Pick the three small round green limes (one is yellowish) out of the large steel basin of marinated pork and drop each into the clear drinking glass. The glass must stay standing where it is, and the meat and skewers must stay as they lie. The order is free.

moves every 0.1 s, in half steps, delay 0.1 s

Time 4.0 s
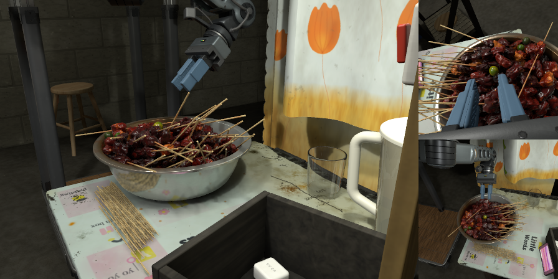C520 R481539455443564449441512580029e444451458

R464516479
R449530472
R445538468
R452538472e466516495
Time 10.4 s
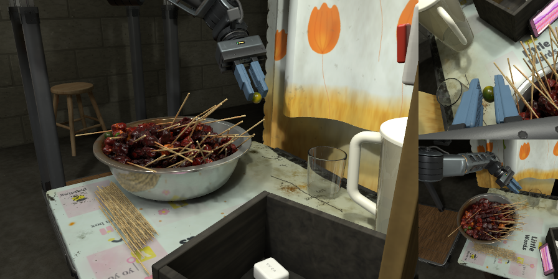C520 R524539433532567432406513469020e428455456

R551508494501464499500
R552510495501462499500
R554512494501462499500
R555516492501462499500e517510497
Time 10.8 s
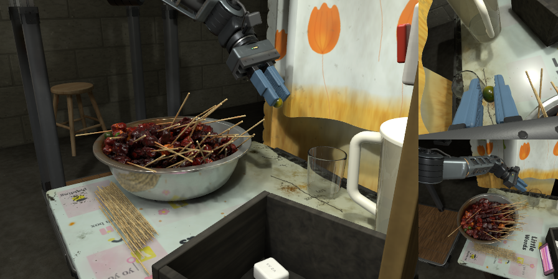C520 R537542432551567446420514441020e429457456

R557522494501464499500e528510497
R557530494501464499500e534514497
R557540494501464499500
R557550494501464499500
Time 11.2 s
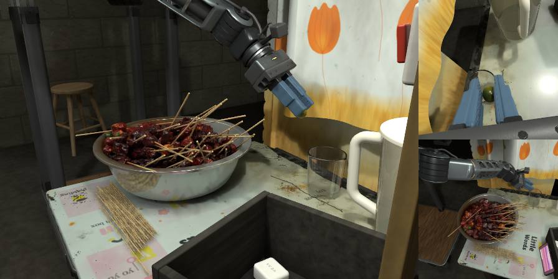C520 R548547430563567460437514424020e434459455

R549558495501472499500
R538562495501484499500
R527556496
R517540497500498500500
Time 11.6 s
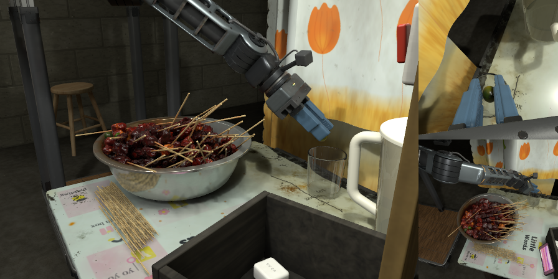C520 R559560429570567475454516413020e444467455

R507520501
hold
hold
hold
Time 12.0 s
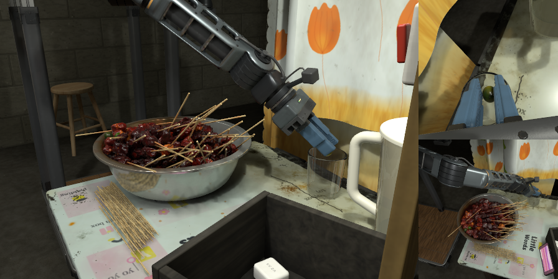C520 R561566428570567476454516412020e447473454

R500496500500500500507
hold
hold
hold
hold
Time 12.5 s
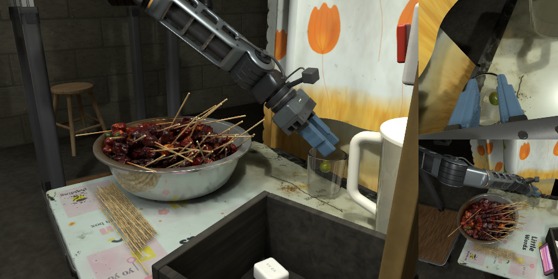C520 R561566428570567476454516412027e447473454

hold
hold
hold
hold
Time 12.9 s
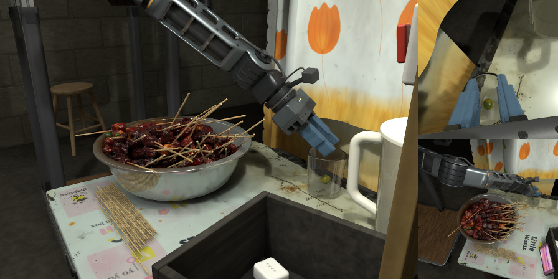C520 R561566428570567476454516412027e447473454

hold
R489472503500500500497
R479448504500502500500
R468436505500512500500
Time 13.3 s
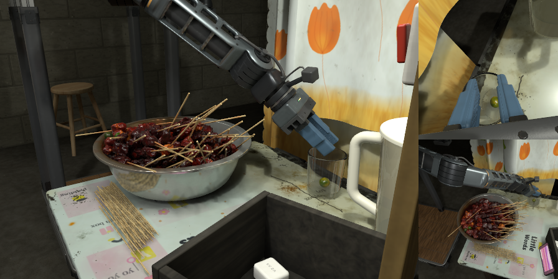C520 R560564428570567476454516412027e446471454

R462436507500522500500
R456442507501530501500
R456454507501534501500
R456462507501538501500
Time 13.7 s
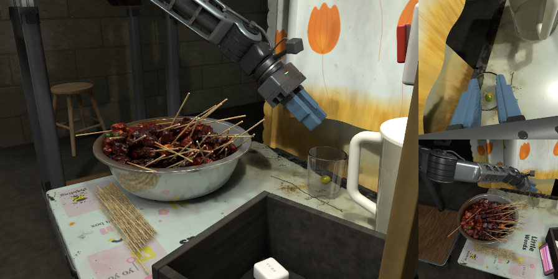C520 R552551429565567466442516420024e438461455

R456470507501538501500
R458474506501536501500
R458478506500536503500
R458482506500538503500
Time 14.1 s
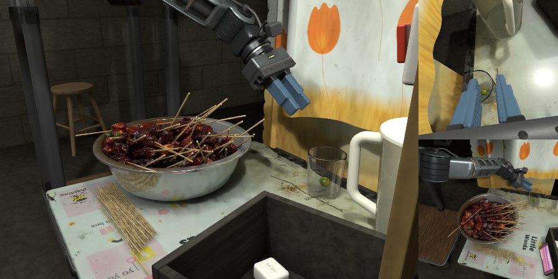C520 R542545431551569448420516442024e433457456

R459484507501538501500
R460486506501536501500
R460488506501536501500
R462488507501538501500
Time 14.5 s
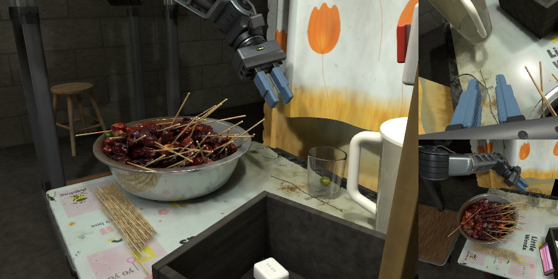C520 R534542432537570438408516463024e434456456

R460490509501538501500
R462490507503536500500
R460490506503536500500
R462492507501538501500
